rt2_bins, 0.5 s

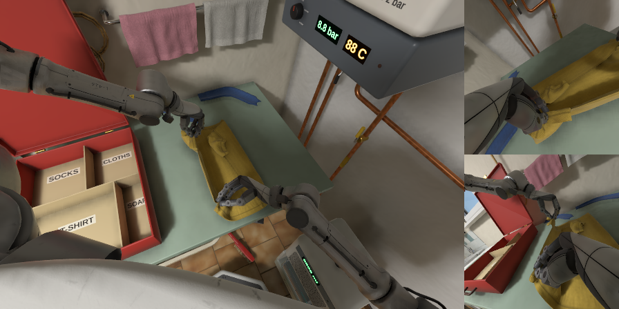R 366 110 81, -55 72 -43, 80 60 -1, 0, tips 18 47 132, 25 60 135, 6 59 135, -11 54 132. L 581 286 102, -12 11 -99, -72 67 16, 0, tips 18 -48 131, 25 -62 135, 6 -60 134, -11 -58 132. Base. Head 14 54. Camera 125 20 688, 56 14 -82, 25 -97 0

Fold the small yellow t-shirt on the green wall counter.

0 139 115 126 170 160 131 255 128 128 128 128 128 128 128 128 128 128 128 128 141 111 124 137 135 114 255 128 128 128 128 128 128 128 128 128 128 128 128 128 128 128 128 128
